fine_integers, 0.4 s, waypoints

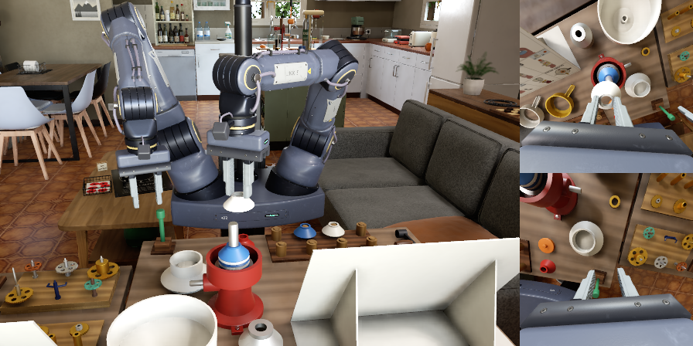R 362 -261 203, 0 0 -100, 27 -96 0, 40. L 508 -62 280, -1 0 -100, -48 -88 1, 27. Base. Camera 1280 -121 614, -93 12 -36, 13 99 0
36224,-26088,20266,-31110,-4271,56,4045,50763,-6187,28030,30394,-7803,-146,2677,0,0,0

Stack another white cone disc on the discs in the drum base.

36203,-25994,20300,-31120,-4227,32,4045,51800,-7530,25430,30428,-7738,-38,2391,63,16,2
